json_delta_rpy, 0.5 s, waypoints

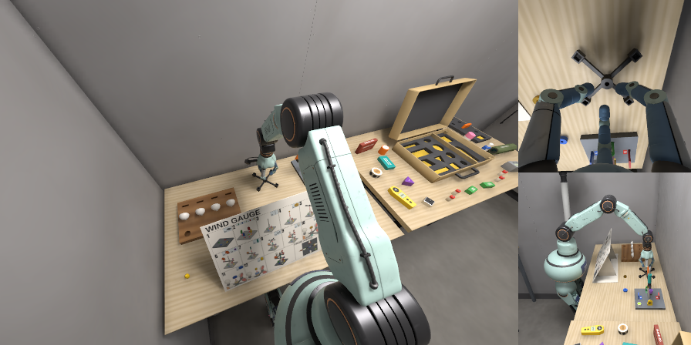R 566 5 67, -1 -1 -100, 84 -55 0, 37, tips 0 -26 146, 23 14 146, -23 13 147. Base. Camera 43 190 771, 60 -17 -78, -27 -96 0

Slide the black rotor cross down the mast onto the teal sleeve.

{"arm": {"position": {"x": 3.2, "y": 3.8, "z": -18.5}, "rotation": {"roll": 0.1, "pitch": -0.2, "yaw": 1.8}, "thumb": {"thumb_x": 0.0, "thumb_y": 0.5, "thumb_z": -0.1}, "index": {"index_x": -0.7, "index_y": -0.4, "index_z": -0.1}, "middle": {"middle_x": -0.1, "middle_y": 0.1, "middle_z": -0.1}}, "base": {"forward": -0.2, "left": 0.0, "turn_left": 0.0}}
